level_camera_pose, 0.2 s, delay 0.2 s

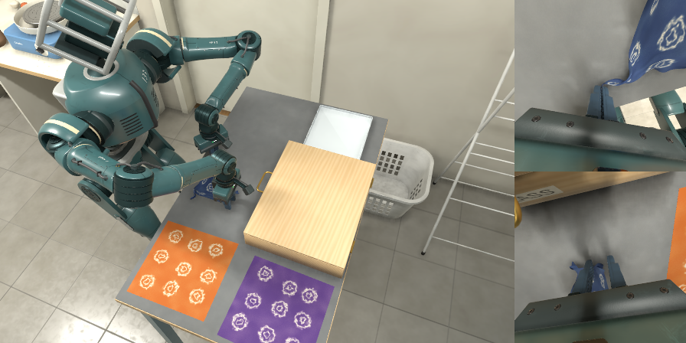R -140 1073 701, -1 100 0, -35 0 -94, 26. L -204 1076 900, -1 100 1, -84 0 -55, 2. Base. Camera 1091, -4 79 61, 100 5 0
R465768425499600500465500406026 L449769475499600501416500445002 B500500500

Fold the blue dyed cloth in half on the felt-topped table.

R465769425499600500464500407026 L449769475499600501416500446002
